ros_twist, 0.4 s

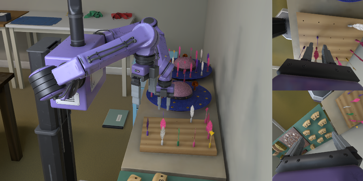R 402 -332 439, 0 0 -100, 39 92 0, 94. L 438 95 153, 0 0 -100, 100 -1 0, 32. Base. Camera 546 -1324 965, -15 88 -45, 98 17 0

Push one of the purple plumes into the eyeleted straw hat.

right_twist: {linear: {x: 0.000, y: 0.000, z: 0.000}, angular: {x: 0.00, y: 0.00, z: 0.00}}
right_gripper: {position: 0.094}
left_twist: {linear: {x: 0.001, y: 0.002, z: -0.157}, angular: {x: 0.00, y: 0.00, z: 0.00}}
left_gripper: {position: 0.032}
cmd_vel: {linear: {x: 0.000, y: 0.000}, angular: {z: 0.000}}
